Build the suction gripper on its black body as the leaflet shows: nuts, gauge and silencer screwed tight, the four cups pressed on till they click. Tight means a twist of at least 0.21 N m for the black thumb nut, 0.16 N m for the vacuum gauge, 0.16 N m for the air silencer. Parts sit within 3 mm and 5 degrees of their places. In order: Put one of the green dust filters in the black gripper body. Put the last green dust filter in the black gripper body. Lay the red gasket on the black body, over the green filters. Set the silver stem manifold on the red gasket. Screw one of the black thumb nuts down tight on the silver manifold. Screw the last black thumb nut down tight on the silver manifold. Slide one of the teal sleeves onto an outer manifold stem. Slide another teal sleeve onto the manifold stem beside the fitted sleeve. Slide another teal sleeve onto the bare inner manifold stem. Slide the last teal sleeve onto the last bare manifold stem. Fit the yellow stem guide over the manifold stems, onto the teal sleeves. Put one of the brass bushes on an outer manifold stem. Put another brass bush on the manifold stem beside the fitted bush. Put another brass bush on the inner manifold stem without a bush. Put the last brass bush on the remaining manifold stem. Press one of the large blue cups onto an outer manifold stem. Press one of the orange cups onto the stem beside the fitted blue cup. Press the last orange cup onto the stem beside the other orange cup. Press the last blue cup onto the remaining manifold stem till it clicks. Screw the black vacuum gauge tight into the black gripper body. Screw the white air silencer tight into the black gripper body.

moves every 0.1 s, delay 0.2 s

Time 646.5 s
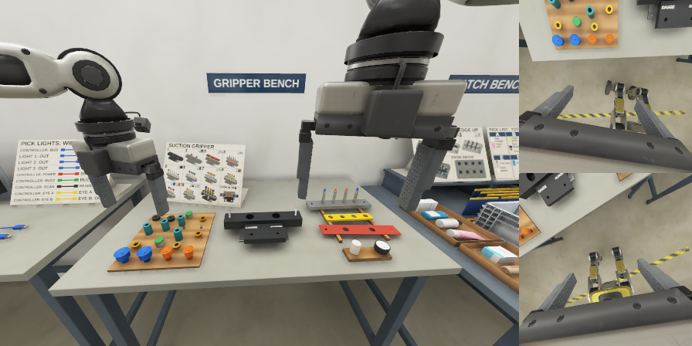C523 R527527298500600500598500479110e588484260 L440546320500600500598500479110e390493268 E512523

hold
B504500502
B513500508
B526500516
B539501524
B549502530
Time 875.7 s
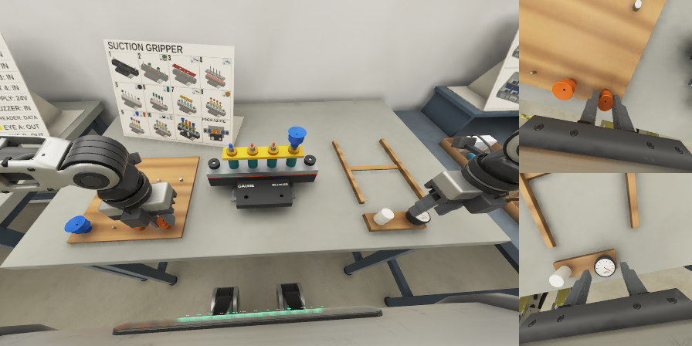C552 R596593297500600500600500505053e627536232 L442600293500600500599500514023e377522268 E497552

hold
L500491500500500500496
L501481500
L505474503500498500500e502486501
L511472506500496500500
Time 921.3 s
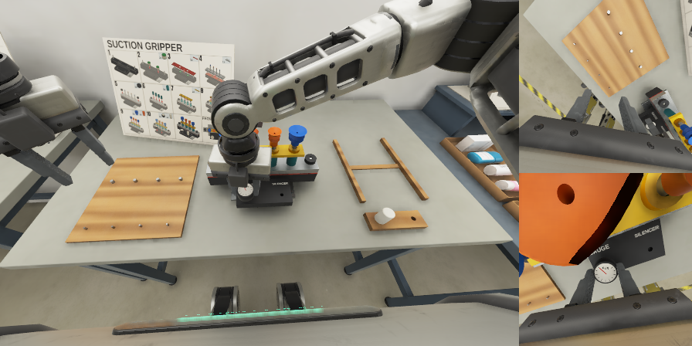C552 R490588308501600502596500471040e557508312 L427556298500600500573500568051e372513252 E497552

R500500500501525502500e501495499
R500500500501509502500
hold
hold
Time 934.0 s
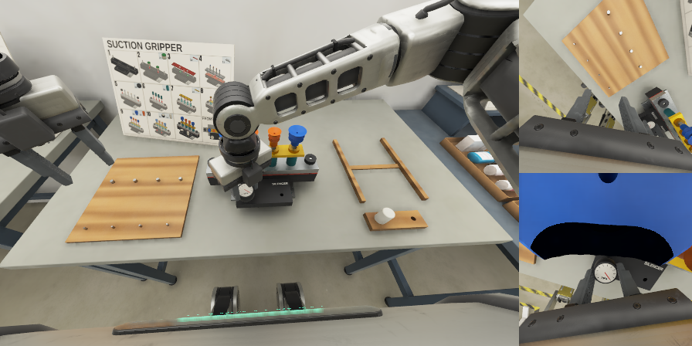C552 R490588308500600502586499551040e558511312 L427556298500600500573500568051e372513253 E497552

R500500500500525501500
R500500501500525500500
R500500501500524500500
R500500500500516500500
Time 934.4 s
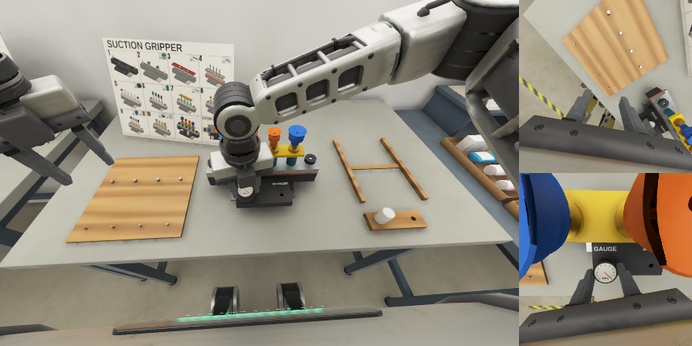C552 R490588308500600502598500519041e558510312 L427556298500600500573500568051e372513253 E497552

hold
hold
R500500500500502500513
hold
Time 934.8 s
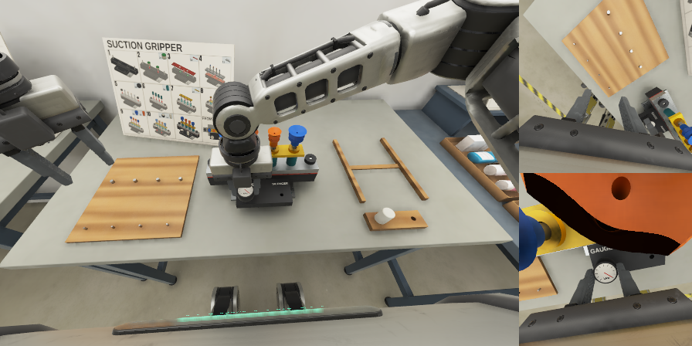C552 R490588308500600502600500507040e558510312 L427556298500600500573500568051e372513252 E497552

hold
hold
R500499500
R500493500
R502486500
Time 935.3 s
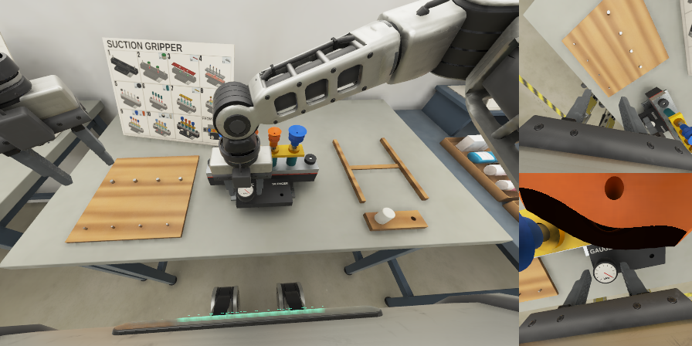C552 R490588308500600502600500505053e558510312 L427556298500600500573500568051e372513252 E497552

R511486499e512488496
R522489497500500500497
R536492494
R547492493
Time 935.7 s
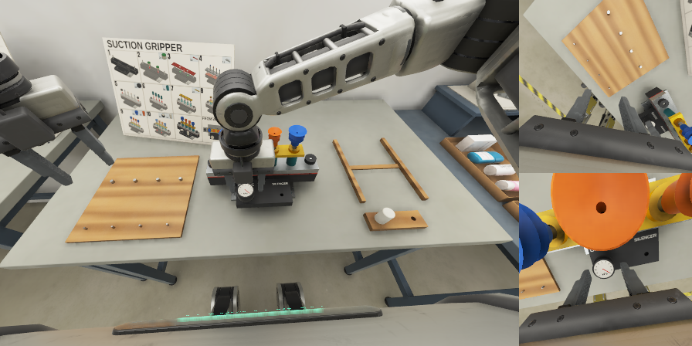C552 R493583308500600502600500505053e564506311 L427556298500600500573500568051e372513252 E497552

R552493492499500500500
R553494492499500500497
R553495492e553499472
R553496493499500499500e552501467
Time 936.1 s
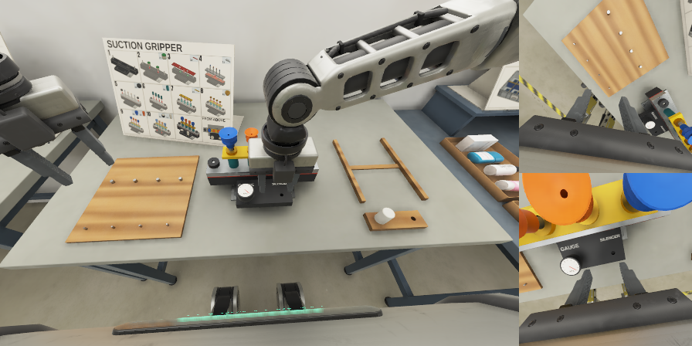C552 R513580305499600502600501505047e586505303 L427556298500600500573500568051e372513252 E497552

R553497493e551507462
R554498492499500499496e549512456
R554499492
R553501492
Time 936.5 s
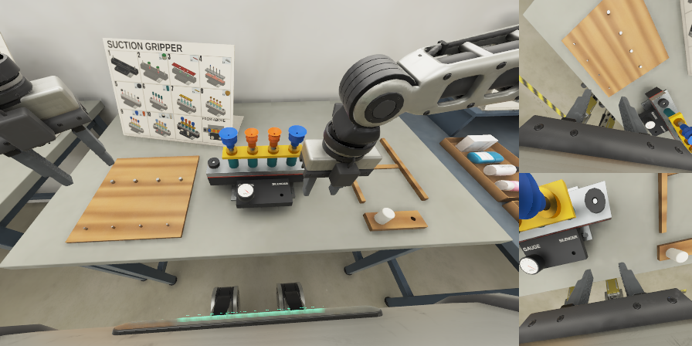C552 R536578301499600501600501505043e609508286 L427556298501600500573500568051e372513252 E497552

R553504493
R552506493499500499497
R545509493
R536512495
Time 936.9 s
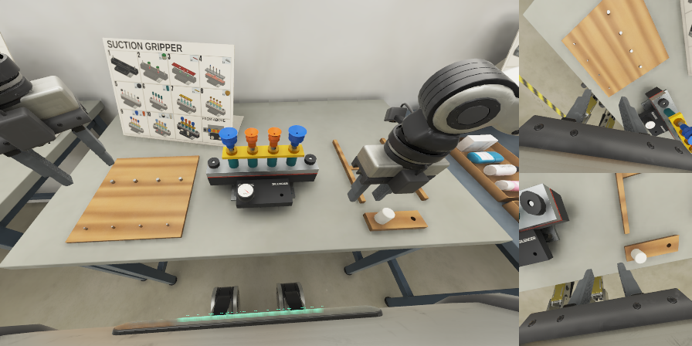C552 R559579298499600501600501505040e625520262 L427556298500600500573500568051e372513252 E497552

R525515497
R515516499
R506514500
R502511500
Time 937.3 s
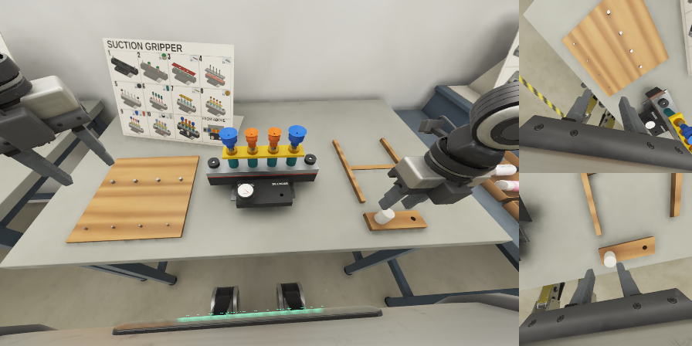C552 R572584296499600500600501505040e628527249 L427556298500600500573500568051e372513252 E497552

R500506500
R500502500
hold
hold
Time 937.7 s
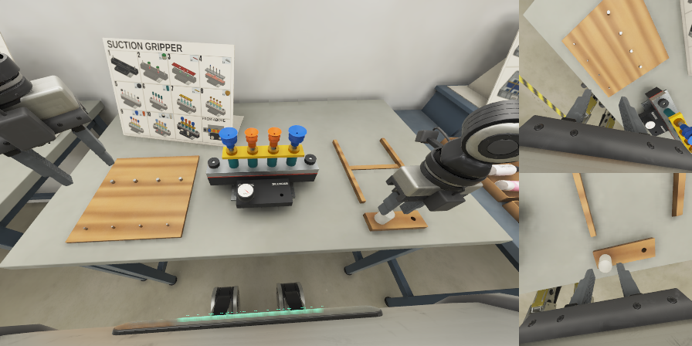C552 R573588296500600500600500505040e628527249 L427556298500600500573500568051e372513252 E497552

R500500500
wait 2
R500507500
R500514500
R500515500
R500511500
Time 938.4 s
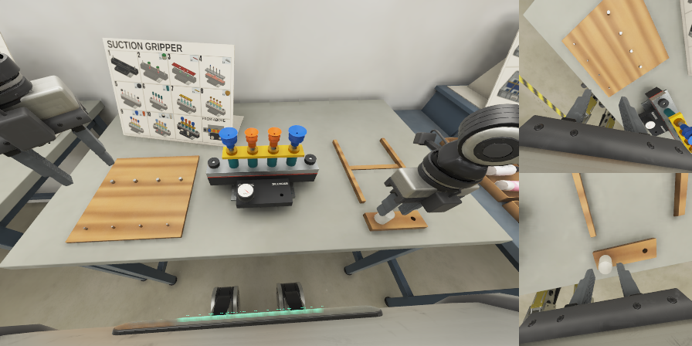C552 R573591296500600500600500505040e628527250 L427556298500600500573500568051e372513252 E497552

R500506500
hold
hold
R500500500500499500477
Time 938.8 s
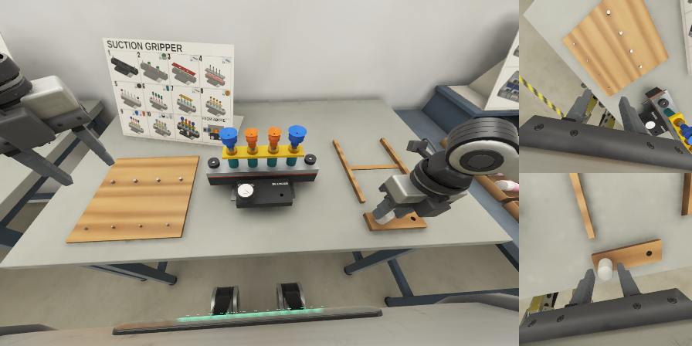C552 R573595296500600500600500505040e628527250 L427556298500600500573500568051e372513252 E497552

hold
hold
hold
hold
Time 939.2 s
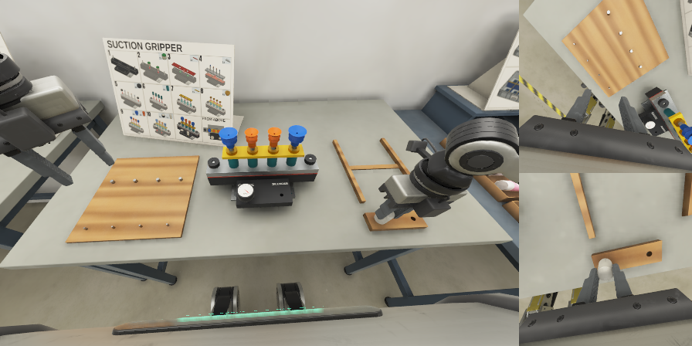C552 R573595296500600500600500506026e628527250 L427556298500600500573500568051e372513252 E497552

hold
R500492500
R499485501
R491483502
R482485503
R468485507
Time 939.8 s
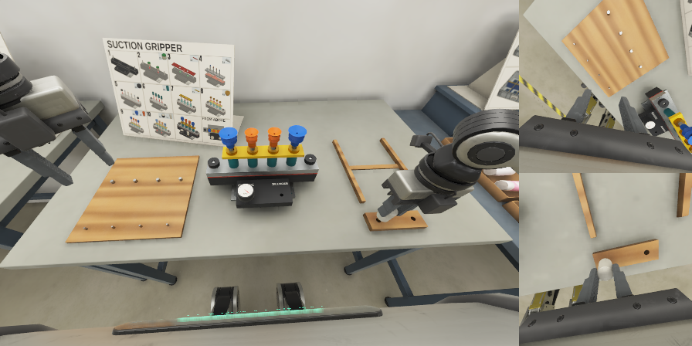C552 R572590296500600500600500506026e627526251 L427556298500600500573500568051e372513253 E497552

R456485510
R450487511
R448488511e466474558
R448490511
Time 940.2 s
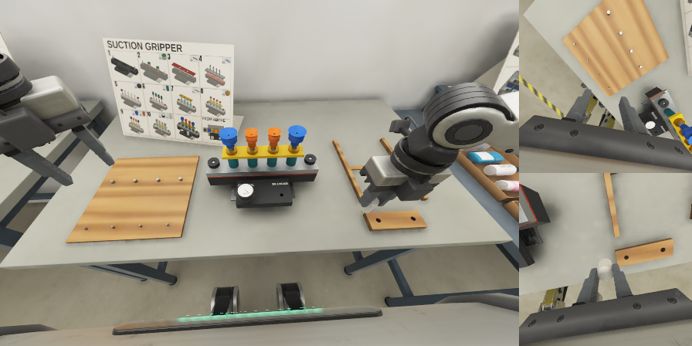C552 R555583300501600500600499506026e620518273 L427556298500600500573500568051e372513252 E497552

R448491512
R447493511
R448494511
R453497510e456491529
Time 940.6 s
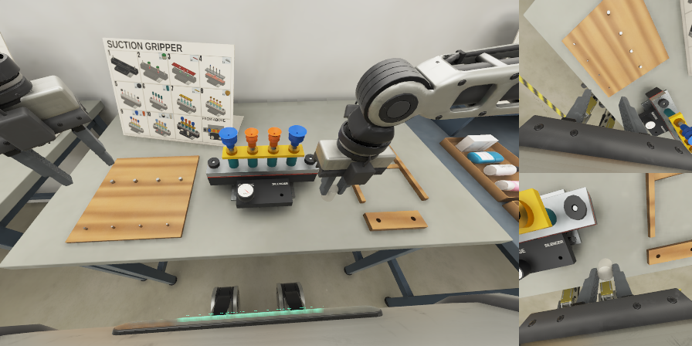C552 R532579305501600500600499506026e601509294 L427556298500600500573500568051e372513253 E497552

R460500509e461494522
R472503507e471500515
R482507504e483503509
R492510502
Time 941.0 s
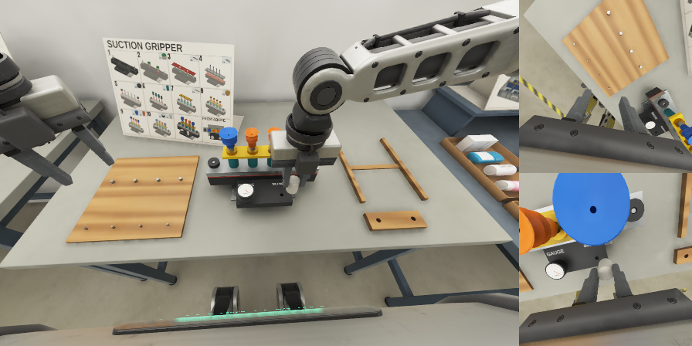C552 R515579308501600500600499506026e585507305 L427556298500600500573500568051e372513253 E497552

R498510501
hold
R500502500
hold
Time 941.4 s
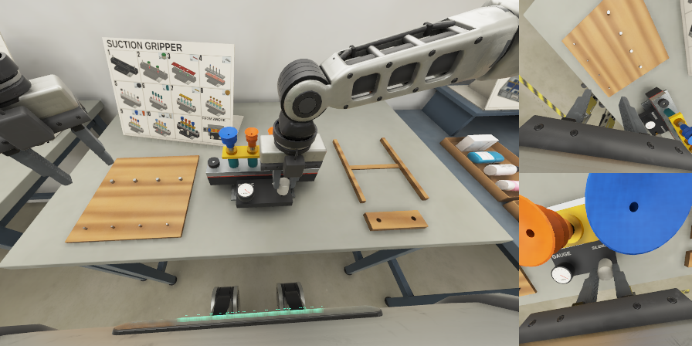C552 R512582309500600500600500506026e582509306 L427556298500600500573500568051e372513252 E497552

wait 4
R500502500
R500505500
R500506500
R500505500
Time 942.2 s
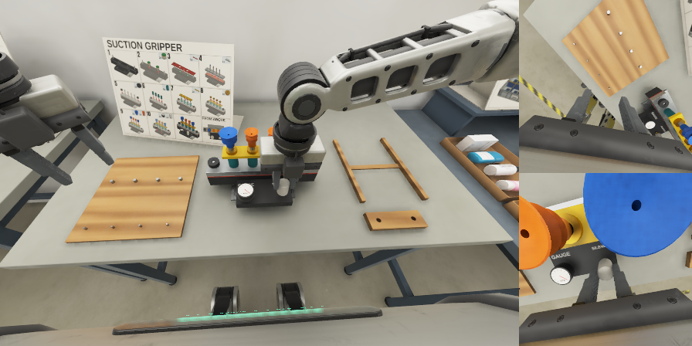C552 R512584309500600500600500506026e582509306 L427556298500600500573500568051e372513253 E497552

hold
hold
hold
R500503500500516500500
R500503500500532500500
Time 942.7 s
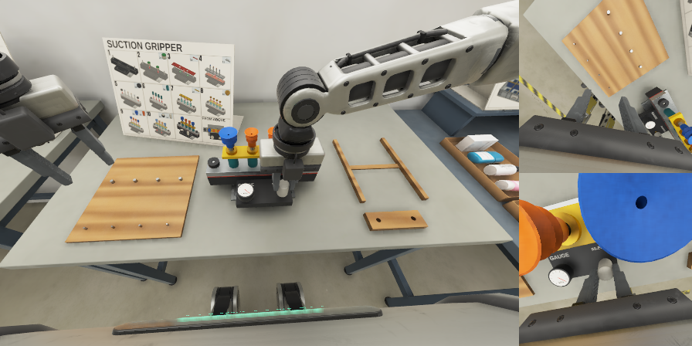C552 R512584309500600500600500506026e582510307 L427556298500600500573500568051e372513253 E497552

R500503500500538500500e498497500
R500503500500539500500
R500503500500539500500
R500503500500537500500
